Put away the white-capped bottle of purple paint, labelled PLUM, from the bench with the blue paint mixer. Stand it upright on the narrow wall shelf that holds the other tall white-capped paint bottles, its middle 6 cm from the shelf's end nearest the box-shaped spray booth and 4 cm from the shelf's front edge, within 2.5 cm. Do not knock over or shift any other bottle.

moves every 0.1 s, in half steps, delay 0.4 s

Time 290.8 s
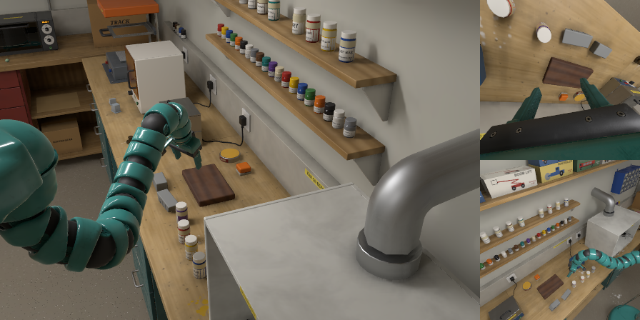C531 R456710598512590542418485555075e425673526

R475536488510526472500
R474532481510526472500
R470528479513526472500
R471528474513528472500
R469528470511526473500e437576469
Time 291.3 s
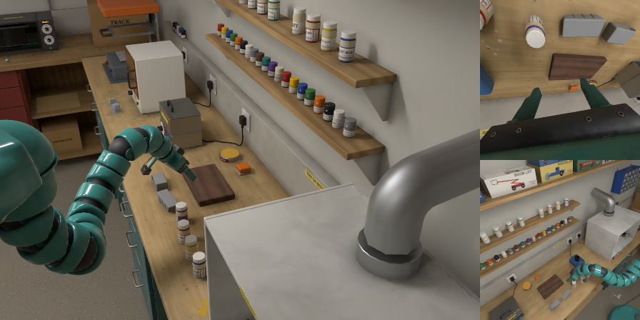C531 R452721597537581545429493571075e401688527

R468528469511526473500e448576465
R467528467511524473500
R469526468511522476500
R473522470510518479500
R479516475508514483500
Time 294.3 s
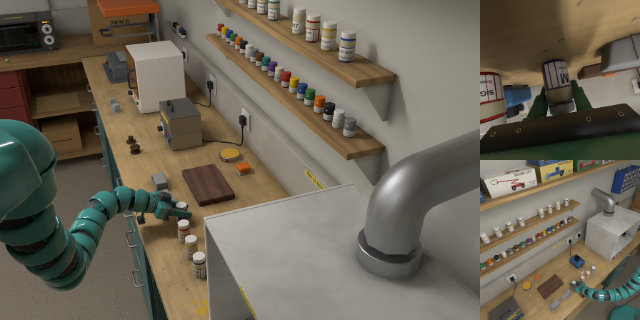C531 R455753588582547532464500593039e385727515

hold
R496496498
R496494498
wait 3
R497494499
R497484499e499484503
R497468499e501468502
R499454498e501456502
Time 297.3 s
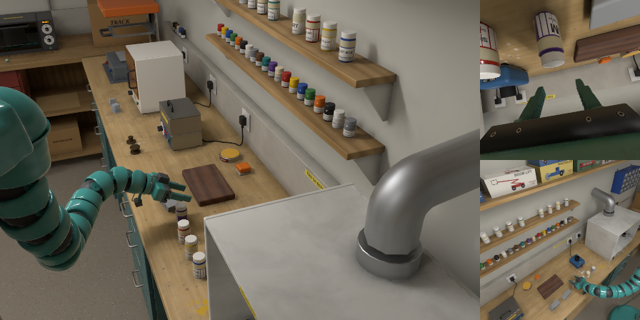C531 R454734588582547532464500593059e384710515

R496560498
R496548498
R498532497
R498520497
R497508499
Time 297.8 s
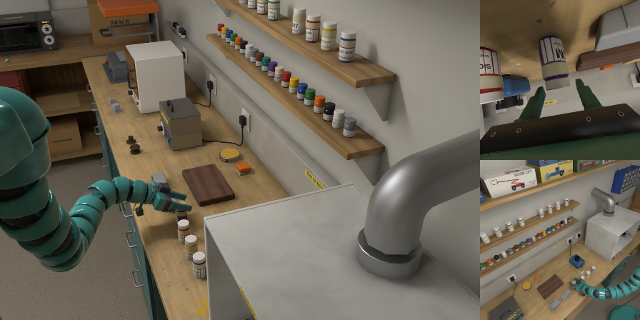C531 R454746588582547532464500593059e386714514

hold
hold
R499498498500500500476
hold
hold
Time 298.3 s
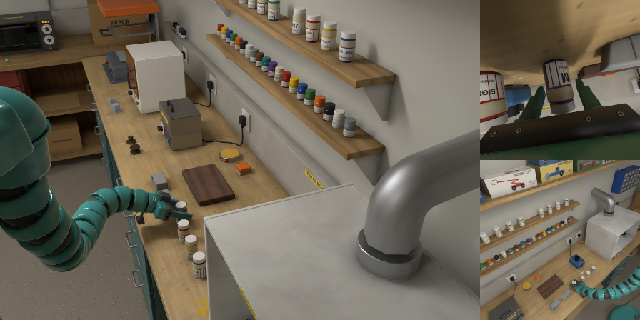C531 R454752588582547532464500593059e388717514

hold
hold
hold
hold
hold
R497496499
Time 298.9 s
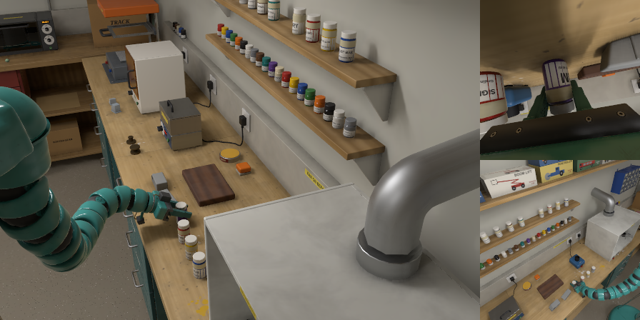C531 R454752588582547532464500593039e388717514

R497486499e501486502
R497470499e501470502
R497460499e501460502
R497462499e501464502
R499476498e501476502
R499490498
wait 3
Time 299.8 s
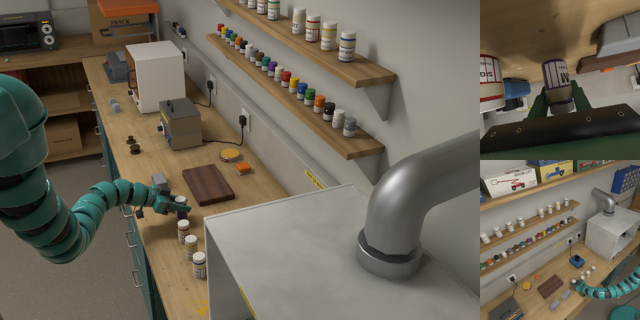C531 R454745588582547532464500593039e388709514

R507478493
R518456488500502500500
R530436480
R537426476499504498500
R545416471
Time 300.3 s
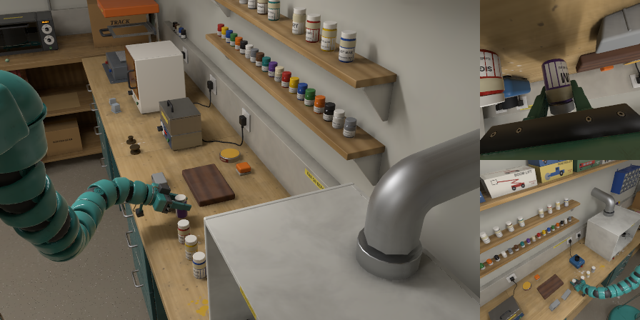C531 R455744588582547532464500593039e388709514

R547410469
R550408467501504497500
R553406468501504497500
R553408468e519460511
R554408465
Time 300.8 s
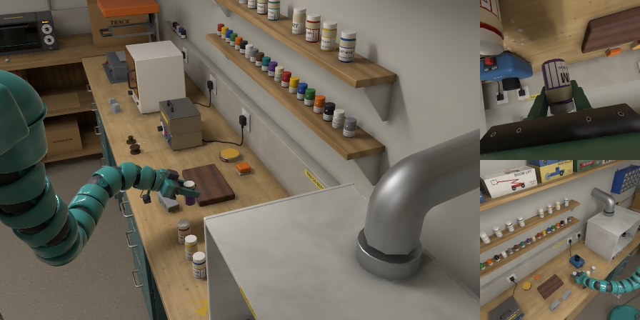C531 R465726582582548531465500594039e389705512

R554410465500502500500
R554410465
R554412465499502498500
R554412462501502497500
R554410462
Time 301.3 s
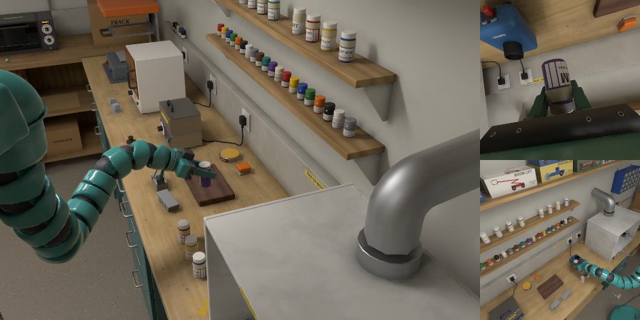C531 R479702573583547529467500594039e394695514

R554410462
R554412462500502500500e551444519
R554414462e554442517
R554412462e559440514
R555412460
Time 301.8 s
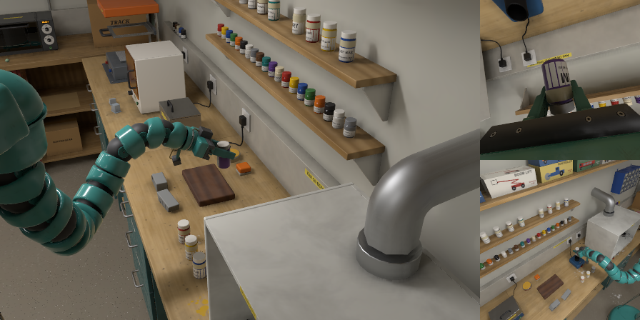C531 R494679564584547529468500595039e404684518

R555410460
R555412460
R555414460502498499500
R555412460
R555414460
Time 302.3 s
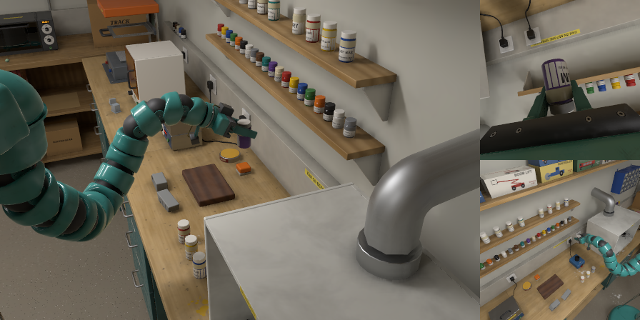C531 R511654553584547528468500595039e423665522

R556410461
R554416462500498500500
R554414462
R556416461500496500500
R559414462
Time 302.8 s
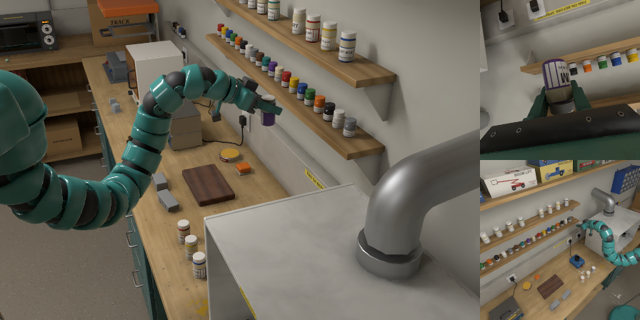C531 R526634544584547529468500595039e439651521

R561416465502496499500
R563418468
R568418472501496497500
R571424480
R574436500
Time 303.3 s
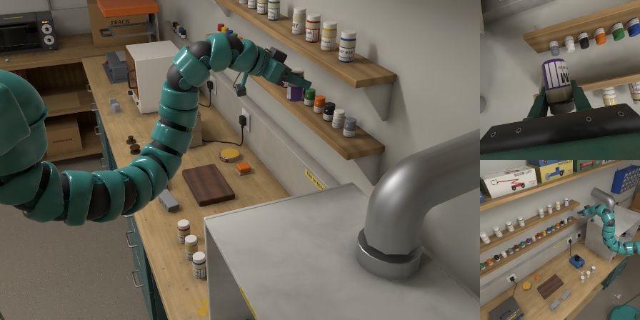C531 R542612534583547530466500594039e460631512

R571454518
R564476528
R550490529
R541498526
R530506521
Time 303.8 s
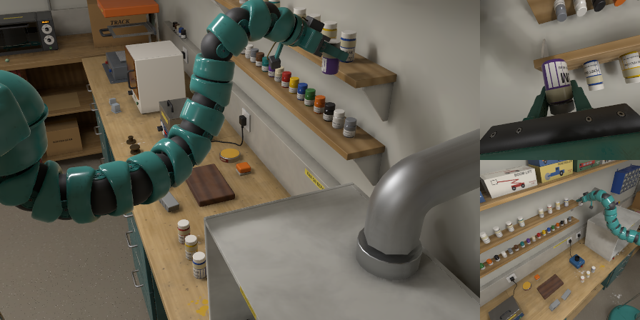C531 R564593531582547531464501593039e484607493

R524508515
R519506511
R509504506
hold
hold
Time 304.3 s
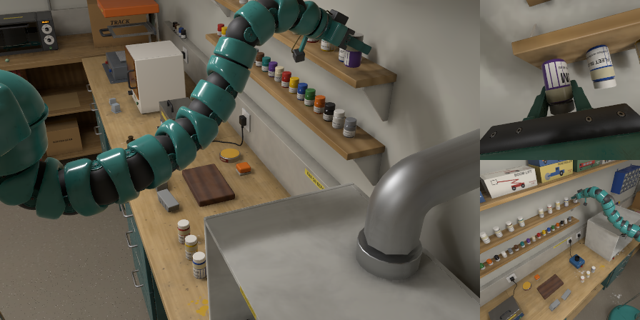C531 R575593537582547532464500593039e488600492

hold
R496498501
hold
hold
R493496500
hold
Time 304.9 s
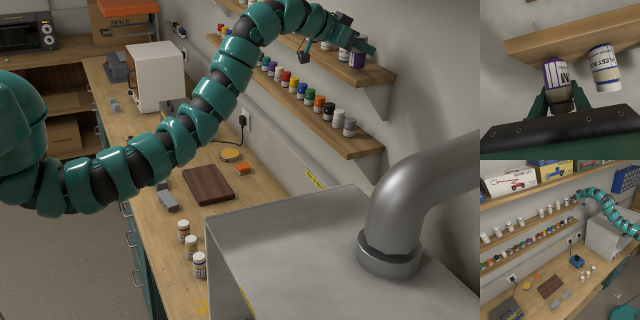C531 R578594538583547532464500593039e489599492

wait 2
R498506501501500502500
R499514503
R498514501
R497508499500500500516
R497500499
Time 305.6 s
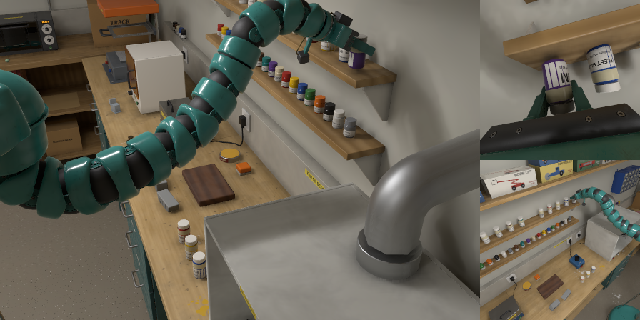C531 R578594539582547532464500593039e489599492

hold
hold
R496498498
hold
hold
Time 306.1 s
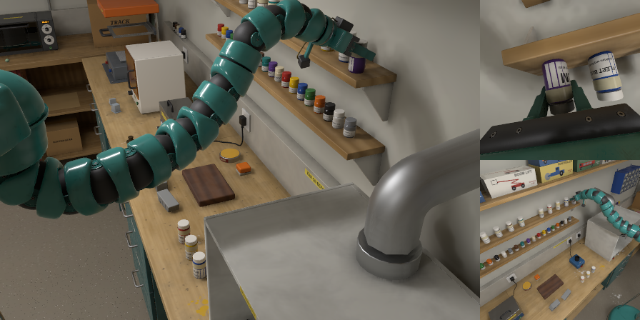C531 R578597539582547532464499593039e490601493

hold
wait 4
R477492491499500498500
R456490483e488526493
R434490476
R424492468500500500533
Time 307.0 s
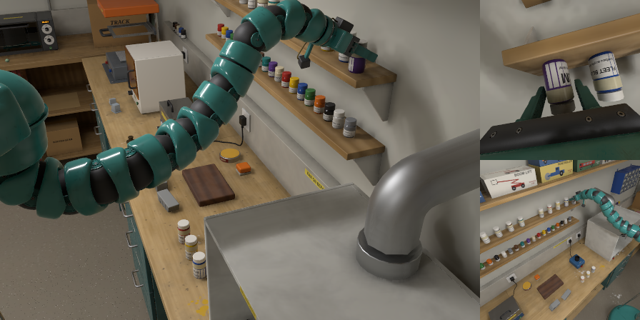C531 R578598539582547532464499593055e490602493

R423492469
R430494474
R446496480
R466498484
R482500490
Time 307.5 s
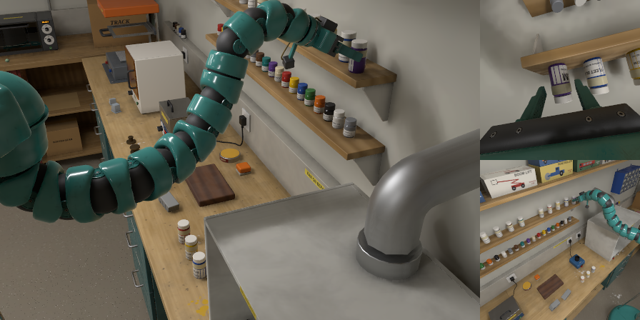C531 R566595535583546533463500593055e484608493

hold
hold
hold
hold
hold
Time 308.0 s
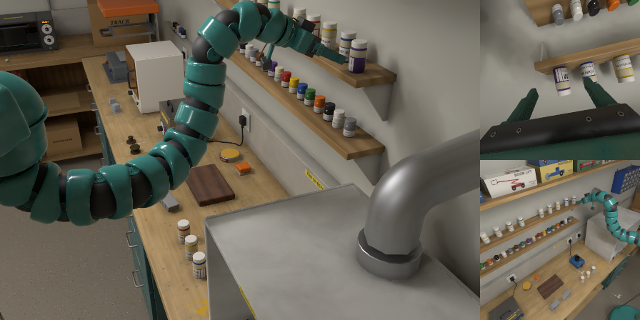C531 R555595530583546532463500593088e477612496

hold
hold
hold
hold
hold
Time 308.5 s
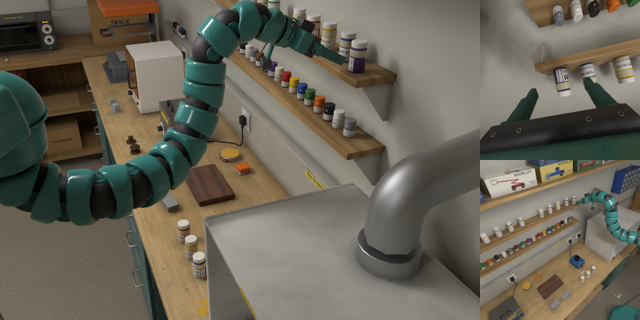C531 R555595530582547532464500593088e477612497

hold
hold
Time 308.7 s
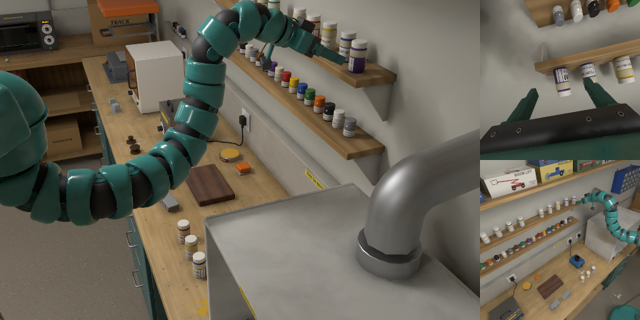C531 R555595530582547532464500593088e477612497

hold
hold
hold
hold
hold
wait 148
done
